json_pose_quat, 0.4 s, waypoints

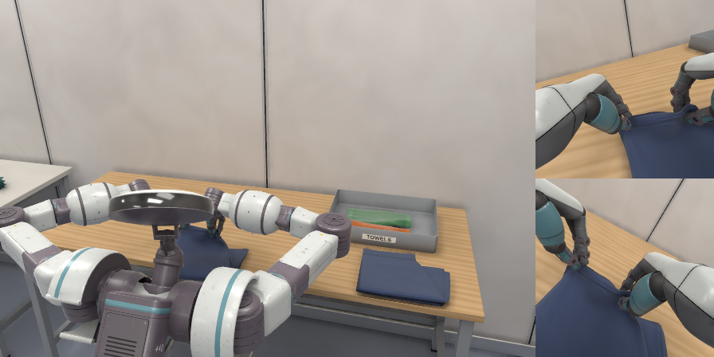R 779 137 873, 8 18 -98, 99 5 9, 4, tips 22 47 152, 30 72 154, 6 71 153. L 801 277 886, 12 -34 -93, -99 -6 -10, 0, tips 20 -47 155, 30 -67 156, 6 -67 155. Base. Camera -714 -531 1799, 88 26 -40, 27 -96 -2
{"right": {"position": [0.779, 0.137, 0.873], "rotation": [0.032, -0.682, -0.725, -0.092], "gripper": 0.004, "thumb": [0.022, 0.047, 0.152], "index": [0.030, 0.072, 0.154], "middle": [0.006, 0.071, 0.153]}, "left": {"position": [0.801, 0.277, 0.886], "rotation": [0.085, 0.708, -0.682, 0.164], "gripper": 0.000, "thumb": [0.020, -0.047, 0.155], "index": [0.030, -0.067, 0.156], "middle": [0.006, -0.067, 0.155]}, "base": [0.000, 0.000, 0.000]}

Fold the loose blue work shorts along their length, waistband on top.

{"right": {"position": [0.789, 0.139, 0.853], "rotation": [0.043, -0.678, -0.729, -0.084], "gripper": 0.000, "thumb": [0.023, 0.060, 0.148], "index": [0.030, 0.063, 0.151], "middle": [0.006, 0.068, 0.152]}, "left": {"position": [0.812, 0.279, 0.861], "rotation": [0.092, 0.715, -0.676, 0.155], "thumb": [0.022, -0.061, 0.151], "index": [0.029, -0.057, 0.152], "middle": [0.006, -0.063, 0.153]}}
